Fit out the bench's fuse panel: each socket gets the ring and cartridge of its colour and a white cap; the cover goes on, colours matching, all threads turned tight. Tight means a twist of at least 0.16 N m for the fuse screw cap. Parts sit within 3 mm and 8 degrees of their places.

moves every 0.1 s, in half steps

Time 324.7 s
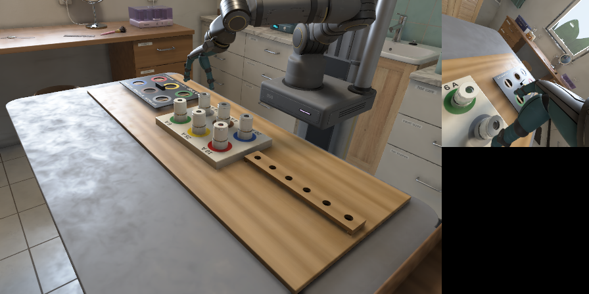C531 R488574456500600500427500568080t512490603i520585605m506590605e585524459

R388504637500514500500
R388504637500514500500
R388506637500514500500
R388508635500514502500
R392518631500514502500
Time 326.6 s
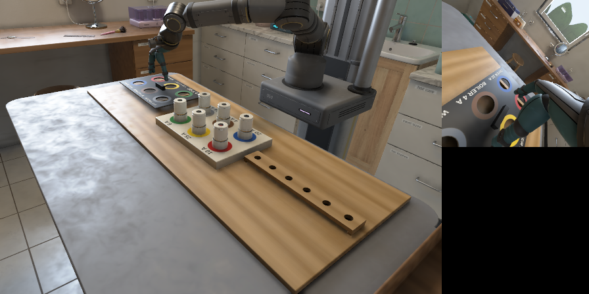C531 R452584499500600500438500579080t512490603i520586605m506590605e547526466

hold
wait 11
Ri499502499m500497500
Ri497502499m499480498
Ri495502499m498457484
Ri494503498m499452463
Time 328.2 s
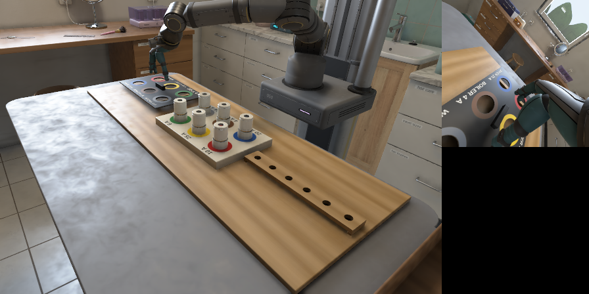C531 R452584499500600500438500579075t512490603i517586605m504569602e547526466

Rm501469463
Rm501488475
hold
Rm500499495
Ri500503499
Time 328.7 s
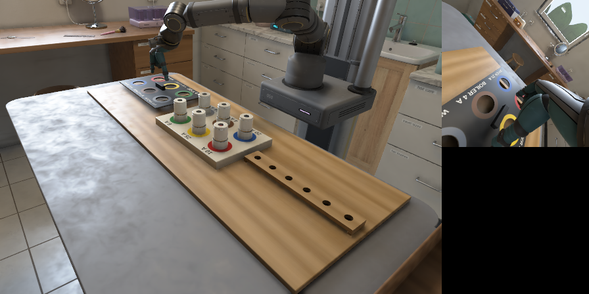C531 R452584499500600500438500579059t512490603i513586605m505537565e547526466

hold
hold
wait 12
R500508502t500505502i500498501
R501518504t500510502i500493501e499514494
R501532504500502500500i500488501e499520492
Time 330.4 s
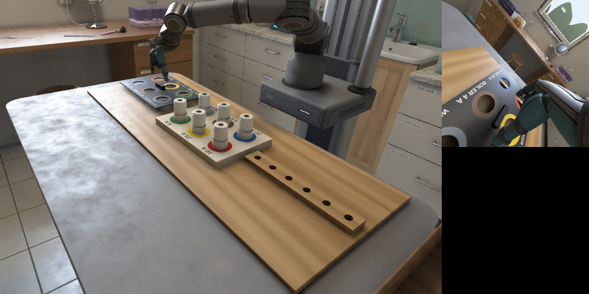C531 R453584499500600500439500579054t512493604i513585605m505537563e547526466

R501540504t500506500i500493500
R502542502t500503500i500497500
R502540502t500502500i500496500
R500530500t500504500
R500520500
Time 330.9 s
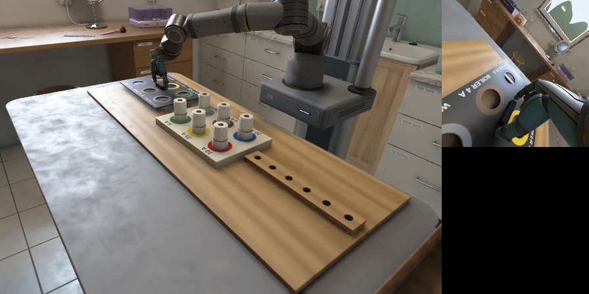C531 R453592500500600500439500579041t513501605i513574606m505537563e546530465

Ri500496500
R500506500t500503500i500496500
Rt500503500
Rt500503500i499496500
Rt500503500i499496500
